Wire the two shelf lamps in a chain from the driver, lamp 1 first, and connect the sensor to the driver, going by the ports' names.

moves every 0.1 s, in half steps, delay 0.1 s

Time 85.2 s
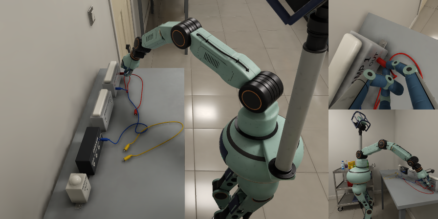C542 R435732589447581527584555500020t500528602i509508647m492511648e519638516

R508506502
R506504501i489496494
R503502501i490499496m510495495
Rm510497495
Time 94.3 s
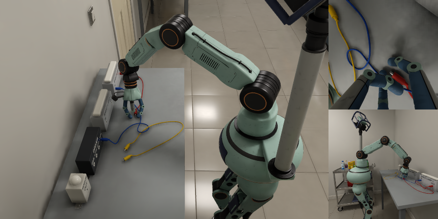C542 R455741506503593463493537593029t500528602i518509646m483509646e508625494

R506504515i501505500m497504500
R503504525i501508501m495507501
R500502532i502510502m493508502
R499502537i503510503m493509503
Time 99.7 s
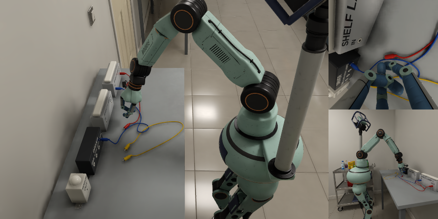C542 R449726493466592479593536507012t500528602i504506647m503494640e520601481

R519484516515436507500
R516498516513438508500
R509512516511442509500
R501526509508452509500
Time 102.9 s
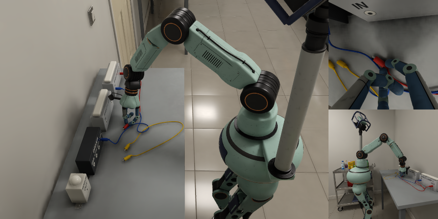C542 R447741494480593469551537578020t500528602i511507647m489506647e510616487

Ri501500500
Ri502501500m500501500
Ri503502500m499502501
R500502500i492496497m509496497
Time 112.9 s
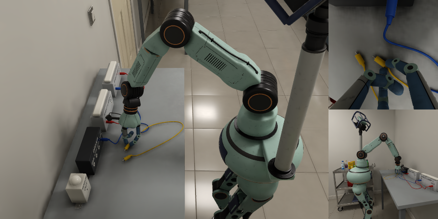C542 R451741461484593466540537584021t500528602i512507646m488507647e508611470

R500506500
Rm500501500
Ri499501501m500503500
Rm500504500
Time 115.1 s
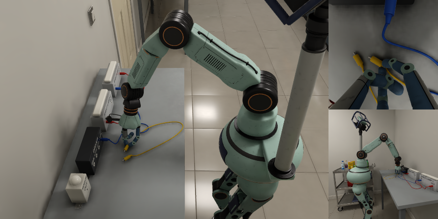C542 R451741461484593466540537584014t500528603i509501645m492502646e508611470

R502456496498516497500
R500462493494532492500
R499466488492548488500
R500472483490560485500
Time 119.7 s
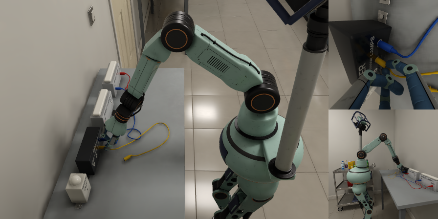C542 R428733452445580478582546464019t500528602i510507646m493509646e508608461

R509508496
R506506498
R502502499i488499495m511497495
Ri488501495
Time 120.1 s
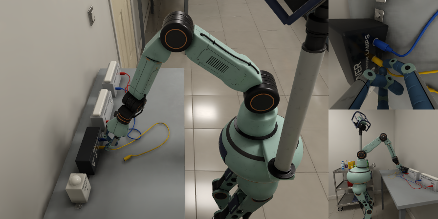C542 R430734452445580478581546464015t500528603i509502645m492504646e508608461

hold
Ri506503500m496502500
Ri510506499m493504500
Ri511506499m491505499
Ri508505500
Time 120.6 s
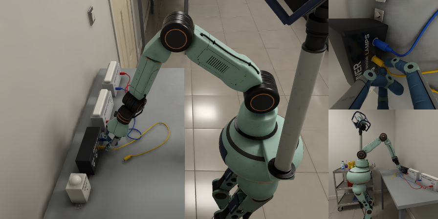C542 R430734452445580478581546464024t500528602i517506644m487507646e508608461

R500500500i499501502m500501501
Ri494499502m503499501
Ri493499501m504498501
Ri495499500
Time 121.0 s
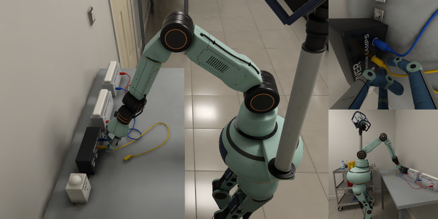C542 R430734452445580478581546464024t500528602i515507646m487507646e508608461

hold
Rm501500500
hold
hold
hold
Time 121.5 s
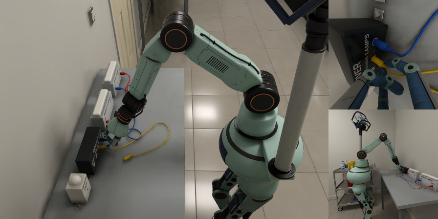C542 R430734452444580478581546464021t500528603i513507646m488507647e508608461

R527482504500498500500
R552466508502494499500
R558464506509480496500
R554470504516460491500
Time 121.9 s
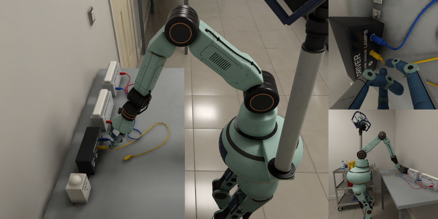C542 R437729453446581477583546468021t500528602i513507646m488507647e512604461

R550474499523444491500
R553478495530432491500
R556486490533428495500
R556494486533428499500
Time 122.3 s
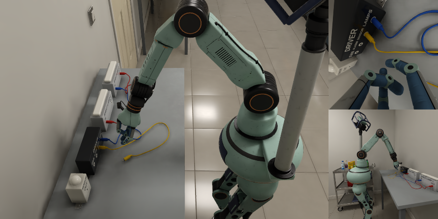C542 R449724452462588473589543515021t500528602i512507646m488507647e519596462

R545514484527440501500
R535534483521454502500
R517546486511474502500
R503544491
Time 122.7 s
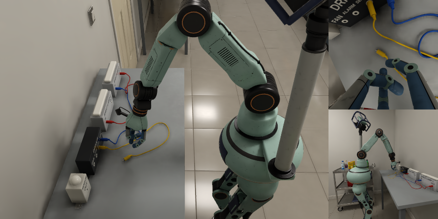C542 R458729449471593477573538557021t500528602i512507646m488507647e519596458

R499528496
R500508500500500500500
hold
hold
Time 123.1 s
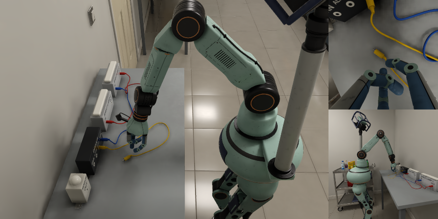C542 R458733448471593476572537558021t500528603i512507646m488507647e517598458

R488510494
R479522488
R479526488
R487524492501500502500
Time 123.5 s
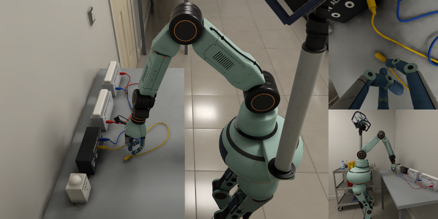C542 R455737446471593476573537558021t500528602i512507646m488507647e514601458

R494522495
R496518498
R498514501
R500510500
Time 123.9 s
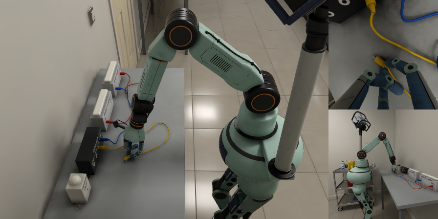C542 R454741445471593477572537558021t500528603i512507646m488507647e511605457

R500506500
Ri499500501
Ri498501501m499501501
Ri498502502m499502502
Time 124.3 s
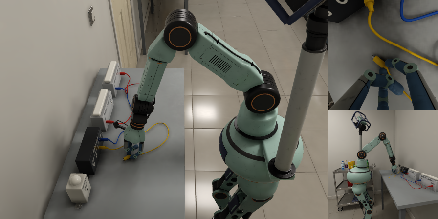C542 R454741446470593477572538558020t500528602i512506646m489506646e510605457

Rm499503502
Ri490497497m509496497
Ri483493491m517492492
Ri485494492m516493492
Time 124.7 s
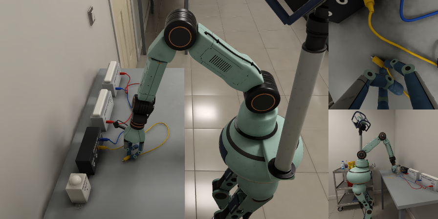C542 R454741446470593477572537558016t500528602i508503646m490504646e510605457

Ri486497493m514496493
Ri487500494m513499494
hold
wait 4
R501480497
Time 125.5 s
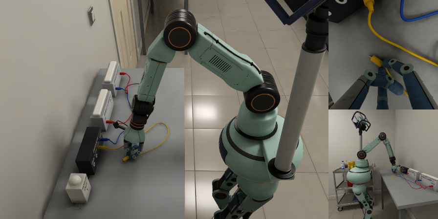C542 R454742445470593477572537558015t500528602i508502646m491502646e510605457

R499458488499500498500
R497446468495510496500
R494448446489522491500
R490462422481534486500
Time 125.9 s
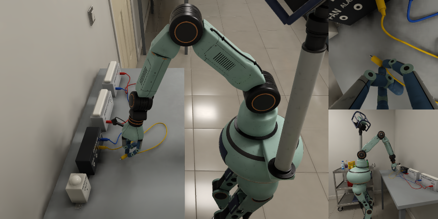C542 R454733441471593476576538553014t500528603i508502646m491502646e515600455

R488480409475546485500
R486496403468554485500
R485506404465556488500
R475510408465554492500
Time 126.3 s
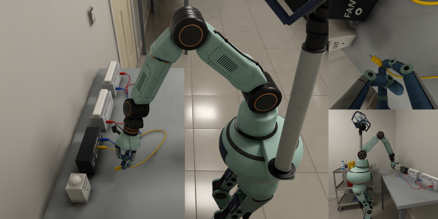C542 R450729418470589466593535509015t500528602i508502646m491502646e515600445

R463512411468548495500
R451514432477536499500
R440514451484526501500
R442512472491514501500
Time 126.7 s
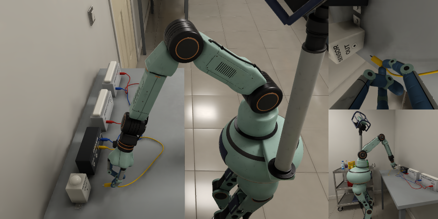C542 R442732403462584461592532479015t500528602i508502646m491502646e512604439

R452510490
R471506500
hold
hold
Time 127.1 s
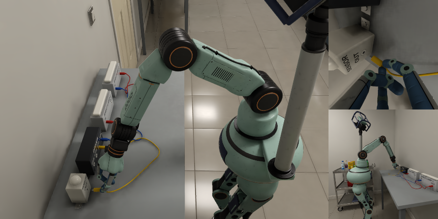C542 R434734401460583460591531475015t500528602i508502646m491502646e507610437

R500500500
R499500498
R489500495499504506500
R482500495498510508500
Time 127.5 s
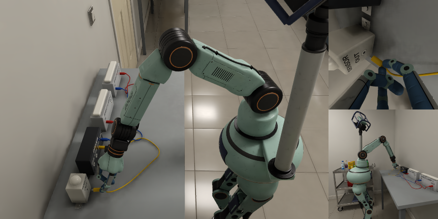C542 R433733401460582460591532474015t500528602i508502646m491502646e507610437

R484502499499508506500
R486500500
R486498500
R488498501501500502500
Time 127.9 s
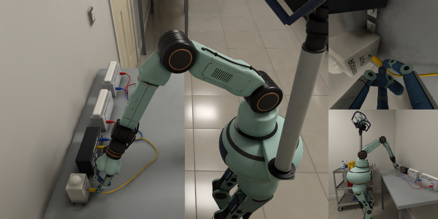C542 R429734400455581461589535470014t500528603i508502646m491503646e506612436

R488498501500502507500
R487498502500506510500
R487498502501508512500
R484498501501506512500
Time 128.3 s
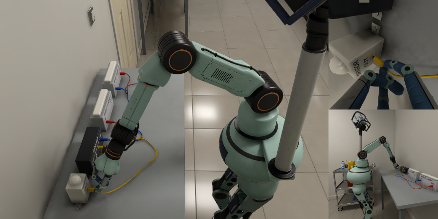C542 R428733400449578463586540467017t500528602i508506647m492506647e506612436

R482498502501506512500
R482498502501504509500
R482496502
R480496502m512492493
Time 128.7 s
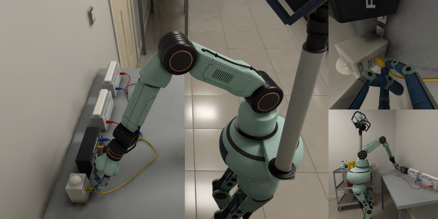C542 R426732401445576465583545466020t500528602i509509647m492510647e506612435

R481498501i486491492m512490493
Ri486491493m512490493
hold
hold
R493504497
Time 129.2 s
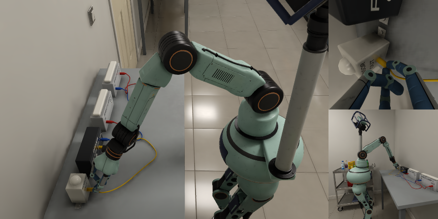C542 R425732401445576465583545466022t500528602i509511648m492512647e506612436

R501506497
R507508495
R511508495
hold
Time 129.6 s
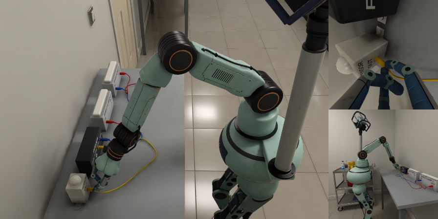C542 R427733401444575465582545466017t500528602i509506647m492507647e507612435

Ri487499494m513498494
R502500499
hold
Ri505504500m495504500
Ri511507499m489506499
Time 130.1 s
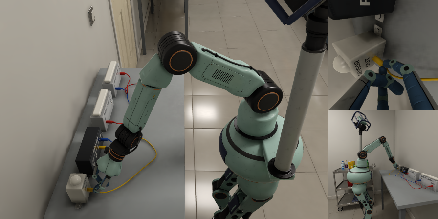C542 R428733401444575465582545465014t500528603i508503647m492503646e507612435

Ri511507499m489507499
Ri512507499m488507499
Ri506504501m494504501
Ri502502501m498502501
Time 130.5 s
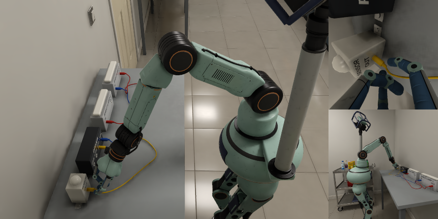C542 R428733400444575465582545466033t500528602i520510645m480510645e507612435

Ri499500501
Rm502500501
hold
Ri499500500
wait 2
R523484506
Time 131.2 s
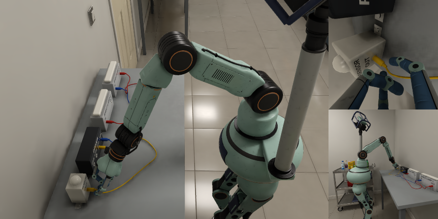C542 R428733401444575465582545465033t500528602i520511646m480511647e507612435

R550464512
R572444513
R584434510
R591426505
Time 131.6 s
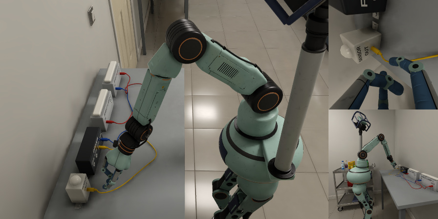C542 R439724403444575465582546465033t500528602i520511646m480511647e513603436

R592422503
R587426499
R575434497
R563446496
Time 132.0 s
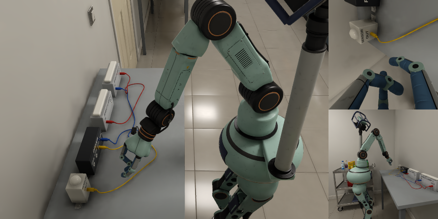C542 R460706403443575465582546465033t500528603i520511646m480512647e537584440

R548458496
R527476496
hold
hold
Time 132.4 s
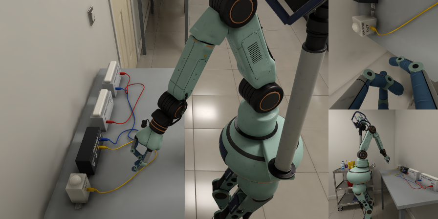C542 R467701403444575465582545465033t500528602i520511646m480512647e545580442

hold
Rt500496510i509506500m489506500
Rt500482531i519512502m480511502
Rt500470536i526515503m474515503
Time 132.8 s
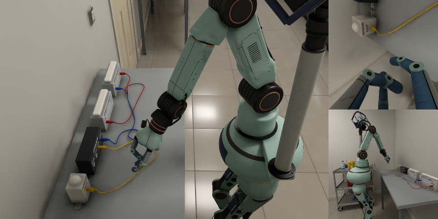C542 R467701403444575465582545465038t500526608i524514647m476514647e545580442

Rt500476521i526515501m474515501
Rt500474513i522512499m478513499
Rt500459516i517510499m483510499
Rt500457514i512507500m487507499
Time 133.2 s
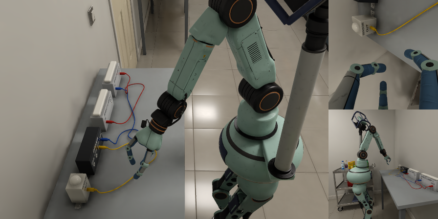C542 R467701403444575465582545465071t500493640i553531649m446531649e545580442

Rt500456507i509505500m490506499
Rt500457497i509505499m490506498
Ri509505498m492505498
Rt500479496
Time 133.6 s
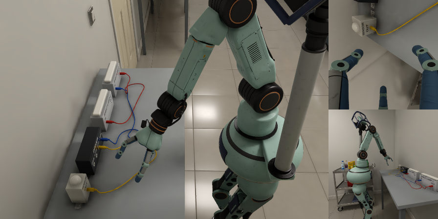C542 R467701403444575465582545465130t500436651i566538648m432539648e545580442

Rt500487497
hold
hold
hold
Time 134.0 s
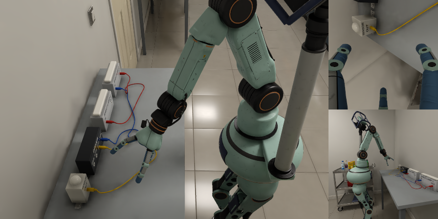C542 R467701403444575465582545465142t500418647i571541647m429541647e545580442

hold
hold
hold
hold
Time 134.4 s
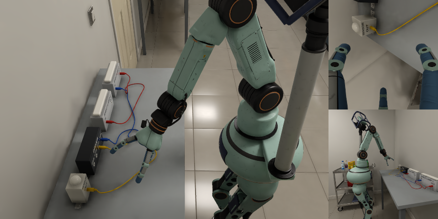C542 R467701403444575465582545465142t500418647i571541647m429541647e545580442

hold
hold
hold
hold
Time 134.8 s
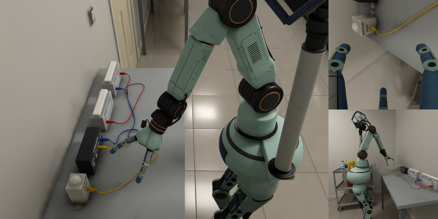C542 R467701403444575465582545465142t500418647i571541647m429541647e545580442

done
